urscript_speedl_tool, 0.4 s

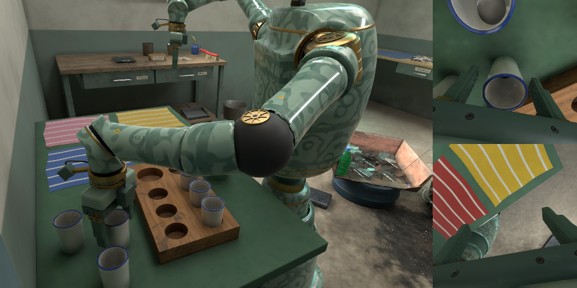R -157 235 1183, -5 100 -1, -11 0 99, 110. L -190 445 456, 0 100 1, 31 -1 95, 78. Base. Camera 1297, 3 45 89, 100 -6 0

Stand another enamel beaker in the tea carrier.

speedl(in_tool([0.000, 0.000, 0.000, 0.00, 0.00, 0.00]), a=5) # right
rq_move(0) # right
speedl(in_tool([-0.002, 0.001, 0.000, 0.00, 0.00, 0.00]), a=5) # left
rq_move(82) # left
set_base([0.000, 0.000, 0.000])
